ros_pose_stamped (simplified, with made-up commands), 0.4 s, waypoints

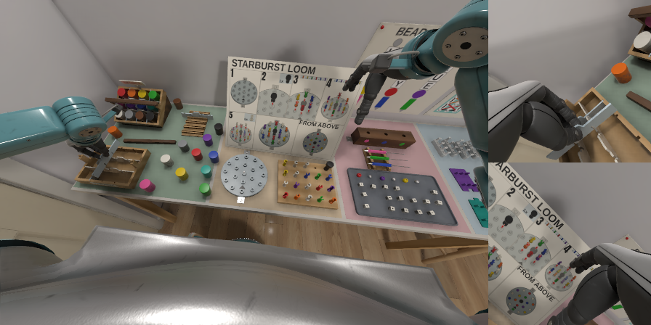R 495 -222 261, 0 0 -100, 100 0 0, 96, tips 15 -12 123, 21 106 124, 4 106 125. L 373 498 88, 1 6 -100, -3 -100 -6, 1, tips 15 -39 124, 21 -54 125, 4 -55 126. Base. Camera 139 8 533, 49 6 -87, 11 -99 0
right_pose: {position: {x: 0.4947, y: -0.2221, z: 0.2609}, orientation: {x: -0.707, y: -0.707, z: 0.000, w: 0.000}}
right_gripper: {position: 0.0960}
right_thumb: {thumb_x: 0.0151, thumb_y: -0.0120, thumb_z: 0.1231}
right_index: {index_x: 0.0212, index_y: 0.1056, index_z: 0.1243}
right_middle: {middle_x: 0.0041, middle_y: 0.1063, middle_z: 0.1253}
left_pose: {position: {x: 0.3735, y: 0.4983, z: 0.0882}, orientation: {x: -0.999, y: 0.013, z: -0.003, w: 0.029}}
left_gripper: {position: 0.0006}
left_thumb: {thumb_x: 0.0152, thumb_y: -0.0387, thumb_z: 0.1240}
left_index: {index_x: 0.0212, index_y: -0.0537, index_z: 0.1254}
left_middle: {middle_x: 0.0040, middle_y: -0.0548, middle_z: 0.1255}
base: {forward: 0.0000, left: 0.0000, turn_left: 0.000}

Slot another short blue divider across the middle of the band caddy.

right_pose: {position: {x: 0.4949, y: -0.2221, z: 0.2607}, orientation: {x: -0.707, y: -0.707, z: 0.000, w: 0.000}}
right_thumb: {thumb_x: 0.0150, thumb_y: -0.0120, thumb_z: 0.1231}
left_pose: {position: {x: 0.3704, y: 0.5016, z: 0.0833}, orientation: {x: -0.999, y: 0.003, z: -0.001, w: 0.032}}
left_gripper: {position: 0.0000}
left_thumb: {thumb_x: 0.0159, thumb_y: -0.0411, thumb_z: 0.1233}
left_index: {index_x: 0.0210, index_y: -0.0515, index_z: 0.1247}
left_middle: {middle_x: 0.0041, middle_y: -0.0536, middle_z: 0.1245}
base: {forward: 0.0000, left: 0.0001, turn_left: 0.000}
